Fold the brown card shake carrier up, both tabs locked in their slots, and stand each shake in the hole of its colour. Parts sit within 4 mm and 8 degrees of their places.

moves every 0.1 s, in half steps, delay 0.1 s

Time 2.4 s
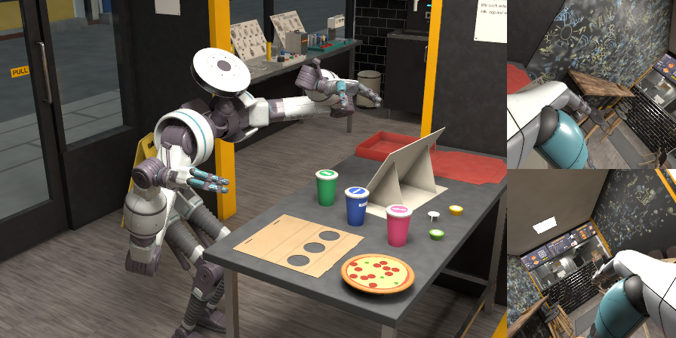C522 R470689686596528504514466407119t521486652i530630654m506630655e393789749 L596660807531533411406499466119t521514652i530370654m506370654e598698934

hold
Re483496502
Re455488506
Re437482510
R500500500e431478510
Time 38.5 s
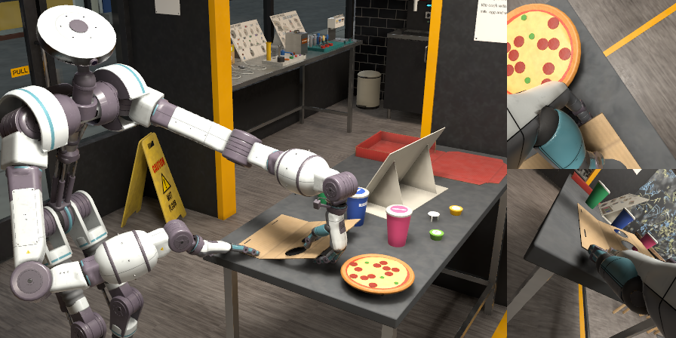C522 R471777701526596498580480557035t572628592i538677620m506689626e332746644 L544751691443571541443430542029t522468653i530419655m506418654e487689766

L505502504t500496500i500505500
Ri501482516 Lt500496500i500505500m500505500
Lt500495500i500505500m500505500
Rm500497503 Lt500495500i500505500m500505500
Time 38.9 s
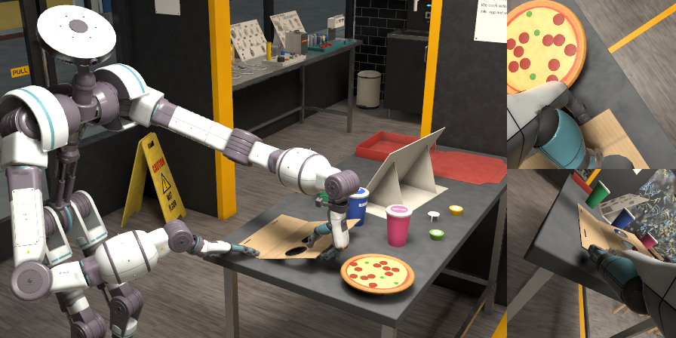C522 R470777701526596498580480557035t572628592i538677620m506689626e332746644 L545750693443571541443430542019t522464653i530425655m506424654e487689767

Lt500495500i500505500m500505500
Lt499495500i500506500m500505500
Ri500482516 Lt499495500i500506500m500505500
Rm500497504 Lt500495500i500505500m500505500
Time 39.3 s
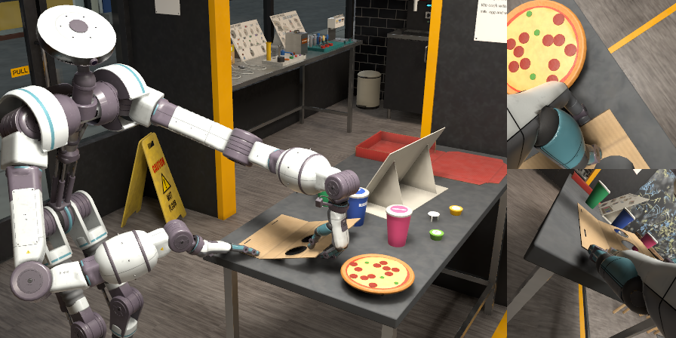C522 R470777701526596498580480557035t572628592i538677619m506689626e332746644 L545751693443571541443429542007t522458653i530431655m506430654e487689767

Lt500499500i500502499m499500500
Ri500482517 Lt502486495i500510496m500503498
L501504498t503473489i499517492m501506496
Lt505465484i499522489m501510494
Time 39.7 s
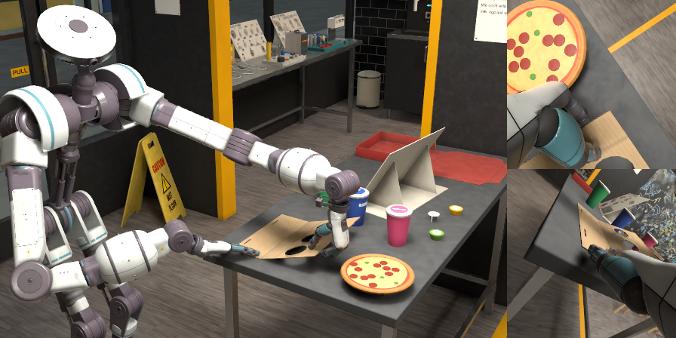C522 R470777701526596498580480557035t572628592i538677619m506690626e332746644 L545750693443571541443429541002t521456653i530434655m505433654e487689767

Lt504467485
Ri501482517 Lt504467485i499522489m500510495
hold
L504502498498502496500
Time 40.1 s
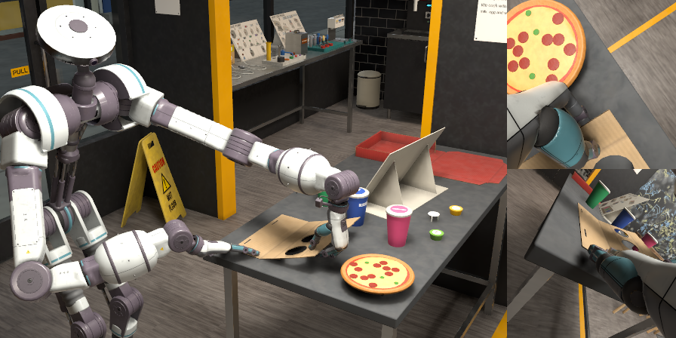C522 R470777701526596498580480557036t572628592i537678619m506690626e332746644 L544751693443571541443429541000t521453652i530435654m506434653e487689767

L501502498493502490500
L500500500486500482500
L499498504481500475500
L498496506478500470500
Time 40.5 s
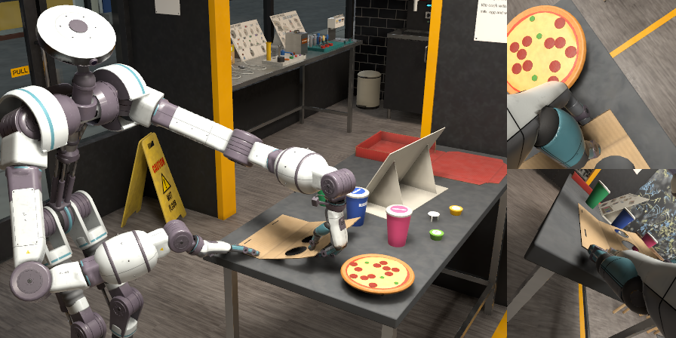C522 R470777701526596498580480557036t572628592i538678619m506690626e332746644 L544750693448576539439435544000t522453653i532436654m505434653e488692774

Ri501481517 L496498505474500468500
L495500506473500466500
L495500506473500466500
L495500506474500468500
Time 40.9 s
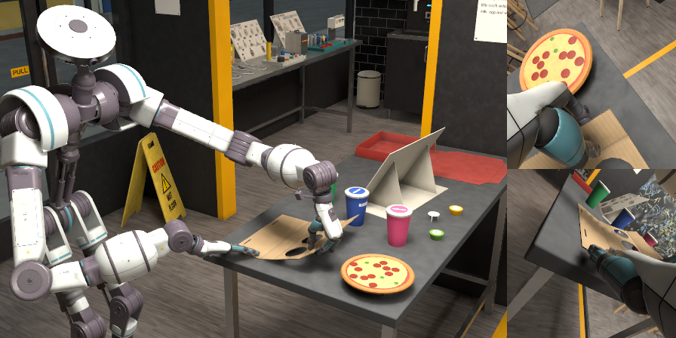C522 R470777701526596498580480557035t572628592i538677619m506690626e332746644 L544750694466590526427457553000t522453653i532436654m505434653e487699793

Ri501482517 L494504508474500468500
L494506508474500465500e479526590
L494506508474502465500
Rm501496503 L491506508474502465500
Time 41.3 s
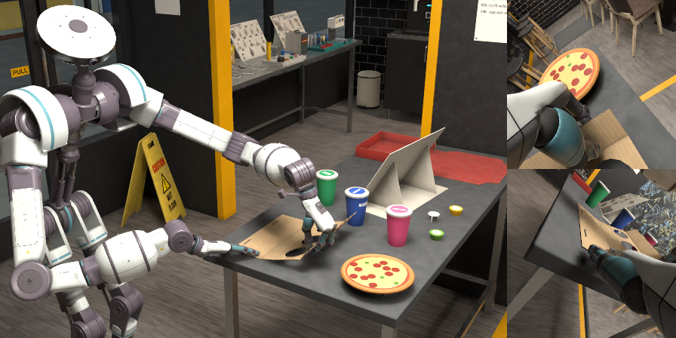C522 R470777701526596498580480557035t572628592i538677619m506690626e332746644 L543749695487599510420483557000t522453653i532436654m505434653e484705809

L491508508473500466500
L491510508474500465500
L493510510474502465500
Rm501498503 L493510510474502465500
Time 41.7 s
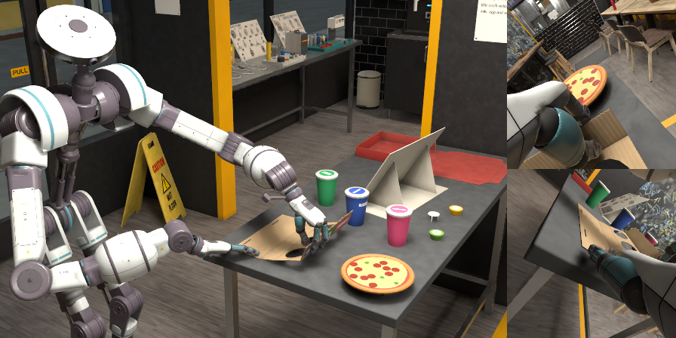C522 R470777701526597498580480557035t572628592i538677619m506689625e332746644 L541749695509599494419511558000t522453653i533436654m505434653e478710824

L491512508474502465500
Ri501481517m501497504 L491514508474500465500
Rm501496505 L491514508474500465500e444550543
L491516508474500465500
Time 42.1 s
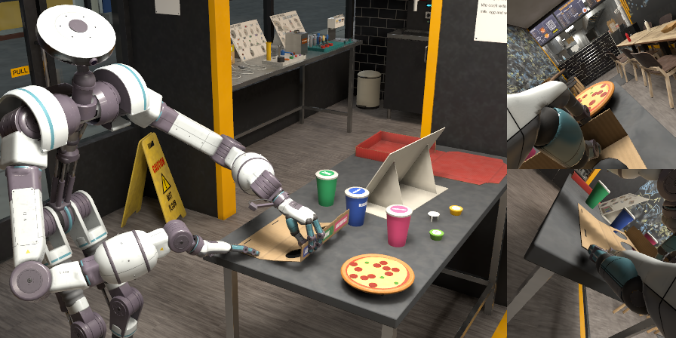C522 R470777701526597498580480557035t572628592i538678619m506689626e332746644 L540750697531592477425539554000t522453652i533435654m505434653e470718834

L491516508475502463500
L490514507477502465500
Rm501497503 L487504510479502469500
L481486515482500474500t504467485i496523489m501510495
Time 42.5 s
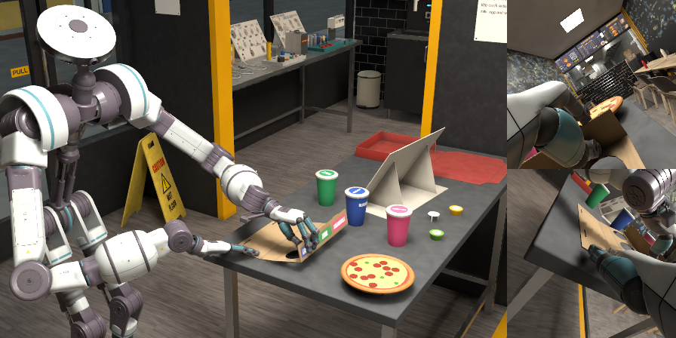C522 R470777701526596498580479557035t572628592i538677620m506689626e332746644 L539750698551578463437563546000t523453652i533435654m505434653e457729840

L473462519487500480500e453528525
Rm500498503 L466448524490500487500e472506534
Ri500482516 L460442529493500490500t504470486i498525488m502512494
L454446533495500494500
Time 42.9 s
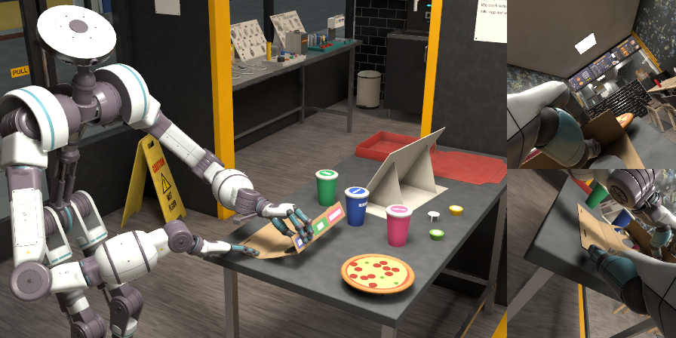C522 R470777701526596498580479557035t572628592i538677620m507689626e332746644 L534742701561566456447575539000t522451652i530434655m505433654e448735844

L449452537496500495500
Rm500498502 L445460539496500495500e478486551
Ri500483516m500499501 L441470540498500496500
L439482544498500496500
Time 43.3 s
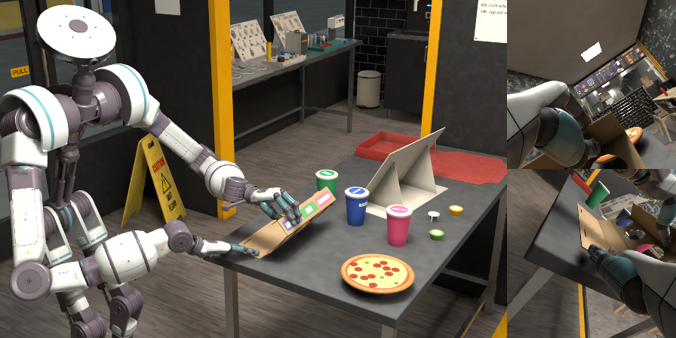C522 R470777701526596498580479557035t572628592i538677620m506690626e332746644 L525730708564561453451579536000t522451652i530434655m507433654e444733853

Rm500498502 L436502547498500499500
L444520540t504470486i499524489m500511495e456496547
L461534528504500505500
Rm501497503 L494530505510500513500
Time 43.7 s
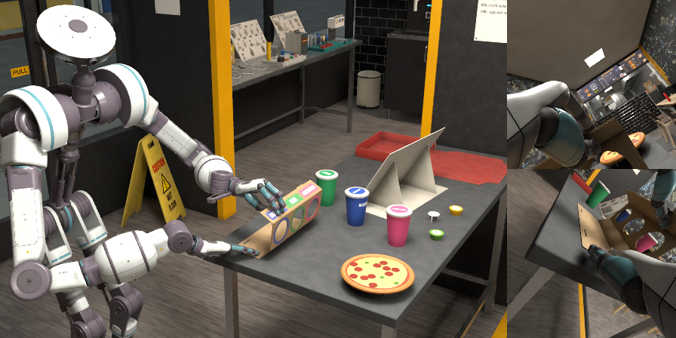C522 R470777701526596498580480557036t572628592i537678619m506690625e332746644 L512727717565559452453581535000t522451652i530434655m507434654e436731864

L529514482517498523500
R499528494i501482517 L554500466523498533500
L562498459526500535500
R498528493i501482517 L562502459526500535500e602444442
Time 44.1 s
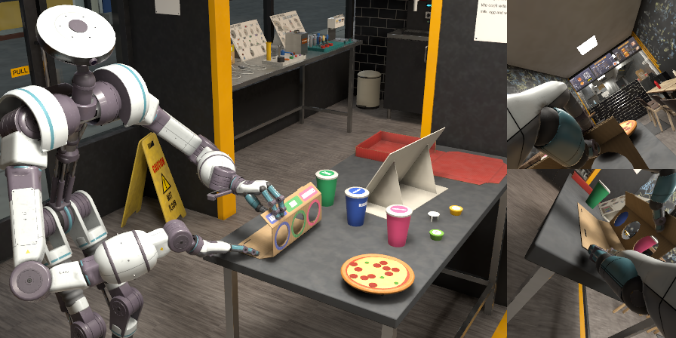C522 R470777701526596498580480557036t572628592i537678619m506690625e332746644 L515729715557571458443571541000t521452652i528435654m506434654e446726861

L558508461526500535500
Ri501481517m501497504 L551510466522500530500
L541508473517500523500
L528506484511500516500
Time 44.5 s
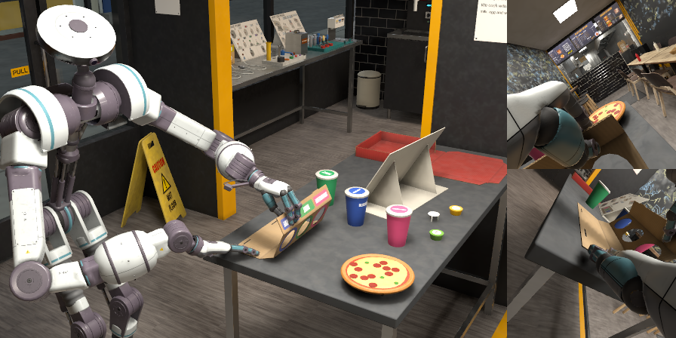C522 R470777701526596498580480557036t572628592i538678619m506690625e332746644 L525731707539587471430549552000t521451652i528435654m506434654e464717849

hold
Ri501481517
hold
hold
